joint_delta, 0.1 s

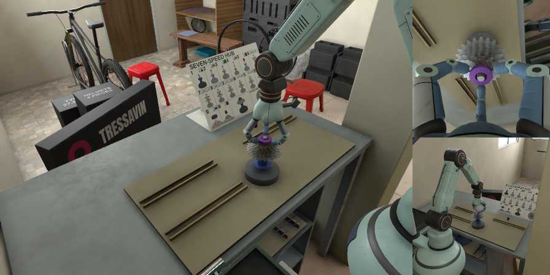R joints 0 23 117 0 35 -129, 431 3 974, 1 0 -100, -63 78 0, 47, tips 0 -32 133, 27 16 132, -27 16 133. Torso joints 319. Base. Camera -4 570 1490, 65 -50 -58, -63 -77 -4

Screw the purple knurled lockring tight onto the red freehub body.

R501500499504502221492t500504500i496498500m504497500
